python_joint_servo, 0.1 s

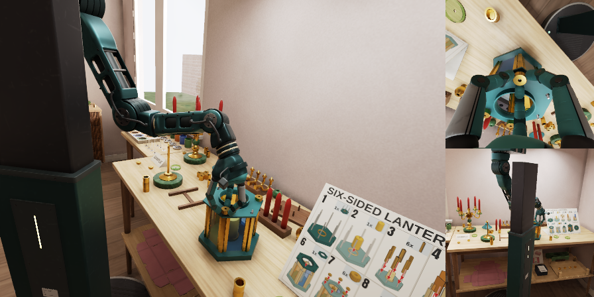R joints 104 23 78 -17 -65 -154, -67 -473 175, 0 0 -100, 61 79 0, 23, tips 0 -19 153, 18 10 152, -16 9 153. Torso joints 832. Base. Camera -634 -473 544, 94 4 -33, 8 -99 9
arm.servo_j([1.813, 0.406, 1.370, -0.294, -1.142, -2.688])
arm.gripper.move(0.023)
arm.move_thumb(0.000, -0.019, 0.153)
arm.move_index(0.018, 0.010, 0.152)
arm.move_middle(-0.016, 0.009, 0.153)
torso.move(0.832)
base.move(0.000, 0.000, 0.000)

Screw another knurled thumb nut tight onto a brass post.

arm.servo_j([1.757, 0.473, 1.257, -0.564, -1.318, -2.177])
arm.gripper.move(0.006)
arm.move_thumb(0.000, -0.012, 0.149)
arm.move_index(0.010, 0.006, 0.148)
arm.move_middle(-0.008, 0.004, 0.149)
